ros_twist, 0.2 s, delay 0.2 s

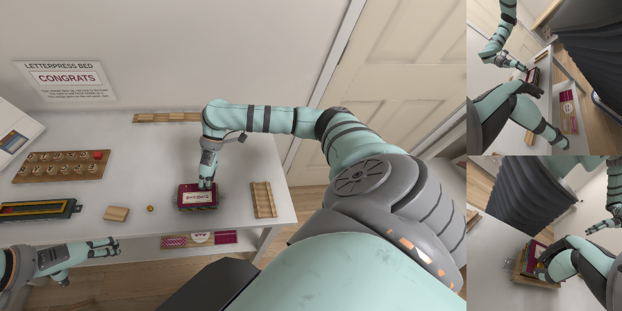R 365 -223 870, -1 -1 -100, -51 86 0, 11, tips 12 28 104, 18 51 105, 3 51 105. L 331 102 917, 0 0 -100, 3 100 0, 81, tips 13 11 103, 18 -90 104, 3 -89 105. Base. Head -40 49. Camera 91 -51 1415, 45 -42 -79, -64 -77 5

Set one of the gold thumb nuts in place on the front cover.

right_twist: {linear: {x: 0.001, y: 0.003, z: -0.002}, angular: {x: 0.00, y: 0.00, z: 0.00}}
right_gripper: {position: 0.016}
right_thumb: {thumb_x: 0.000, thumb_y: -0.007, thumb_z: 0.001}
right_index: {index_x: 0.000, index_y: 0.008, index_z: 0.001}
right_middle: {middle_x: 0.000, middle_y: 0.012, middle_z: 0.002}
left_twist: {linear: {x: 0.000, y: 0.000, z: 0.000}, angular: {x: 0.00, y: 0.00, z: 0.00}}
left_gripper: {position: 0.081}
left_thumb: {thumb_x: 0.000, thumb_y: 0.000, thumb_z: 0.000}
left_index: {index_x: 0.000, index_y: 0.000, index_z: 0.000}
left_middle: {middle_x: 0.000, middle_y: 0.000, middle_z: 0.000}
cmd_vel: {linear: {x: 0.000, y: 0.000}, angular: {z: 0.00}}
head: {pan: 0.00, tilt: 0.00}
